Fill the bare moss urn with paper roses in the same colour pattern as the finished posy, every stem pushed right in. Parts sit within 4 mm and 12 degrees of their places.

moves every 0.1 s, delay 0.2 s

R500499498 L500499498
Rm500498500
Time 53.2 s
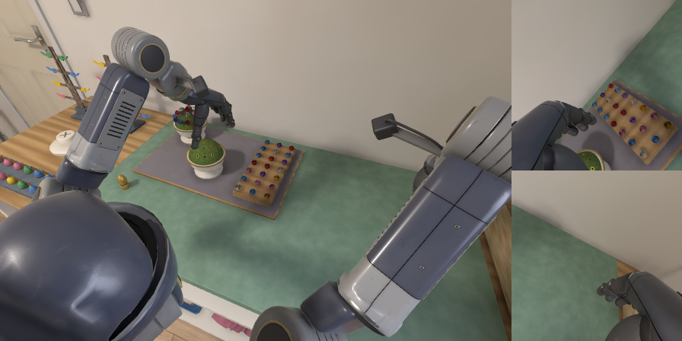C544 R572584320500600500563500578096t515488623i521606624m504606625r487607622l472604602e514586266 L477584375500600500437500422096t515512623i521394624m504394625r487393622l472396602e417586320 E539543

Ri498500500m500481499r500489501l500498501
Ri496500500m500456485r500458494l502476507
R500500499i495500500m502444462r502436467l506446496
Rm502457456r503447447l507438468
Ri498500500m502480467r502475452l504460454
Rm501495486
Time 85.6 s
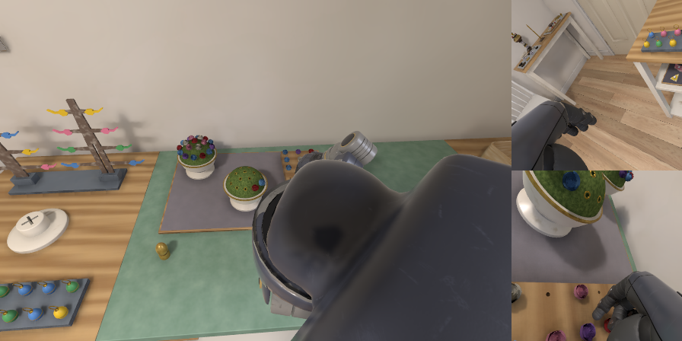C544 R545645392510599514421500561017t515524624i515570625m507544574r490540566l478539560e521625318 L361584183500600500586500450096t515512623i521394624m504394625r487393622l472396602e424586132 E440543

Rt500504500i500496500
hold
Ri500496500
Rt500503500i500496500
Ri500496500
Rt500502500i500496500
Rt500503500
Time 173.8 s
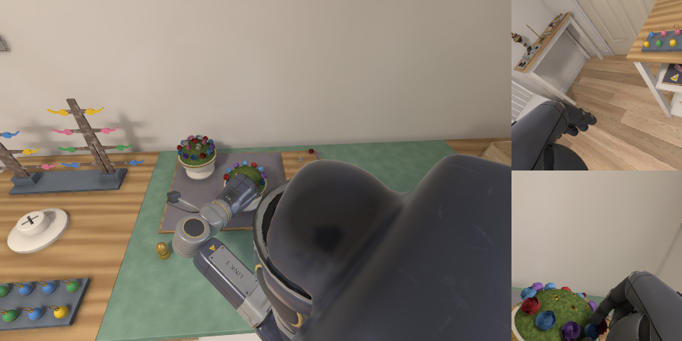C543 R495628370525574563555436553007t515531624i515562625m507544571r490541563l479539557e524635275 L361584183500600500586500450096t515512623i521394624m504394625r487393622l472396602e425586133 E440543

Rt500498500i500502500
Rt500497500i500503500
R501500500t500496500i500504500
Rm500500501
Rt500498500m500500502r500500502l500500502
hold
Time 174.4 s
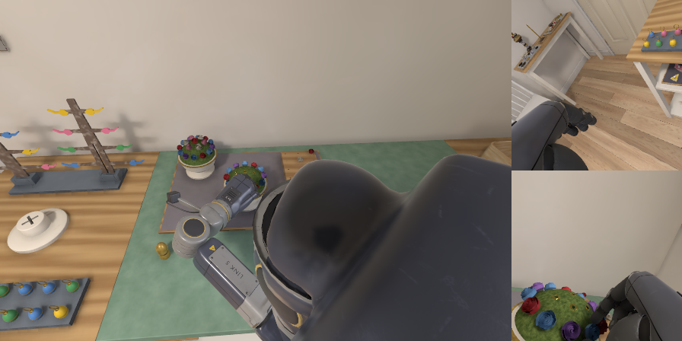C543 R495628370525574563555436553010t515529624i515564625m507544571r490541563l479539557e524635275 L361584183500600500586500450096t515512623i521394624m504394625r487393622l472396602e425586133 E440543

R501499498m500500502r500500502
R502496494i500501500r500500502l500500501
R502491489m499500502
R503486484498500500500r500499501
R512484487494500502500t500498500i500502500
R527486498488500504500
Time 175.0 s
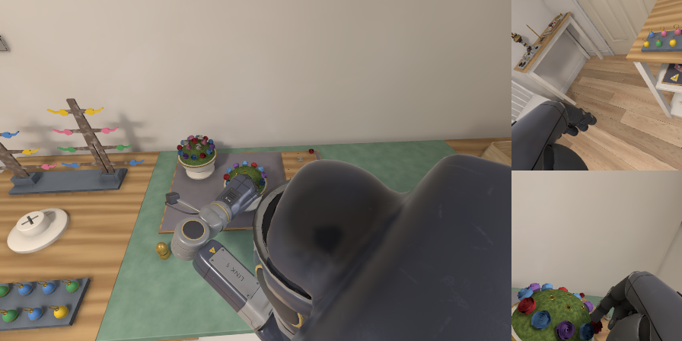C543 R495626367525574563555436553014t515527624i515567625m507544573r490541566l478539559e525634274 L361584183500600500586500450096t515512623i521394624m504394625r487393622l472396602e425586133 E440543

R538492511484499506500t500498500
R541500524483498507500
R540507532483499506500
R538511535483499506500
R536514535483499506500
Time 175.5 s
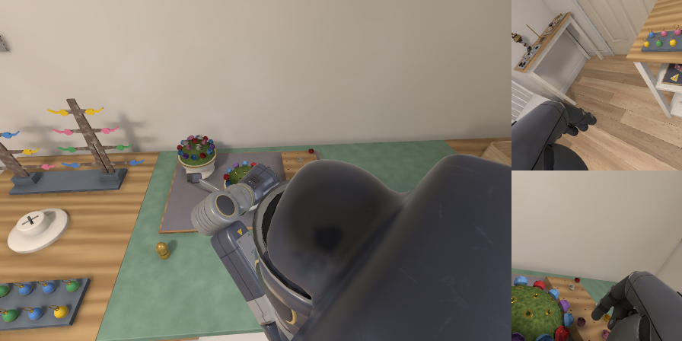C543 R508621368517588545559454567017t515525624i516569625m506544575r490540566l478539559e521635275 L361584183500600500586500450096t515512623i521394624m504394625r487393622l472396602e425586133 E440543

R535517535483499506500
R533520534483499506500e493492547
R530523531483499506500
R523524524487499505500
R513522514492500503500
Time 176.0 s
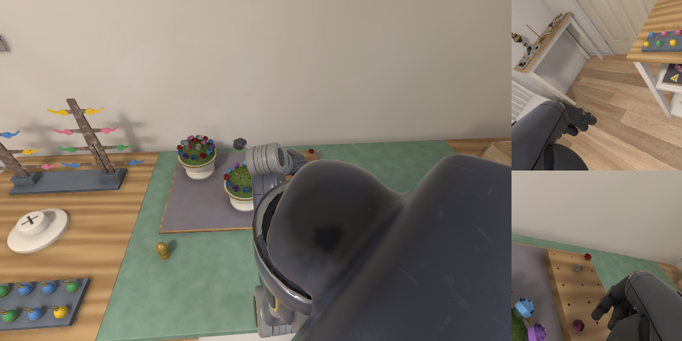C543 R525629383507598518561482577017t515525624i516569625m506544575r490540566l478539559e513633297 L361584183500600500586500450096t515512623i521394624m504394625r487393622l472396602e425586133 E440543

R505515505496500501500
R501507501
hold
hold
R501499500
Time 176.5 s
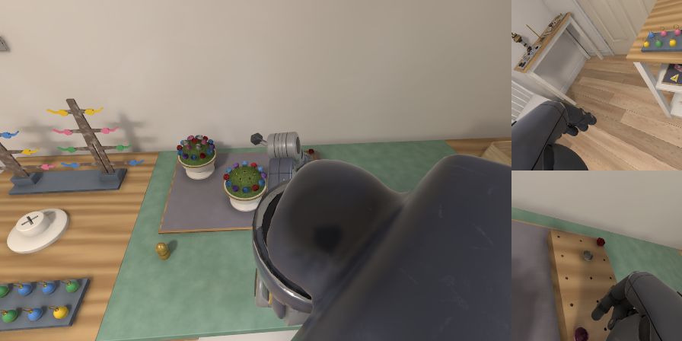C544 R533639391500600500561500580017t515525624i516569625m506544575r490540566l478539559e513631305 L361584183500600500586500450096t515512623i521394624m504394625r487393622l472396602e425586132 E440543

R501503500
R501509499
R501513499
R501513500499500501500
R501509500
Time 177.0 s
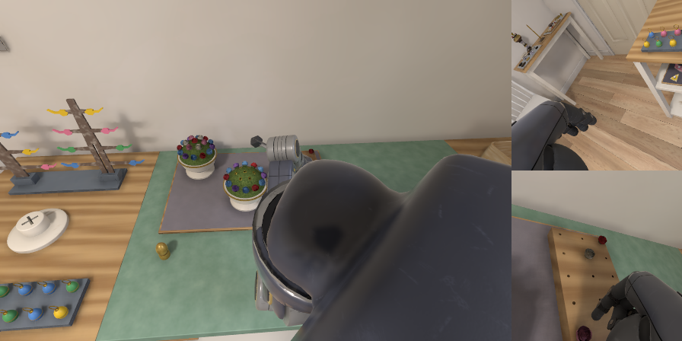C543 R533642391501600501561499580017t515525624i516569625m506544575r490540566l478539559e513631304 L361584183500600500586500450096t515512623i521394624m504394625r487393622l472396602e425586133 E440543

R501504500
hold
hold
Rt500506500i499496500
R501500499
Ri500495500
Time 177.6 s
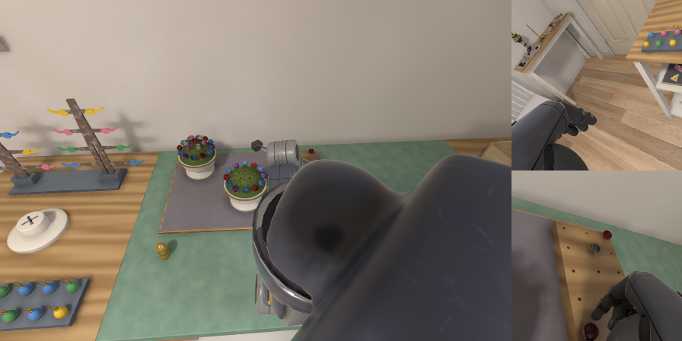C543 R533645391500600500561500580017t515525624i516569625m506544575r490540566l478539559e513632303 L361584183500600500586500450096t515512623i521394624m504394625r487393622l472396602e425586133 E440543

Rt500504500i500495500
Rt500502499i500497499m500500499r500500499l501500500
Rt500503499i500497499m500500498r500501498l501500499
R501497500t500504499i500497499m500500497l501500498
R501493500m500500497r500501498
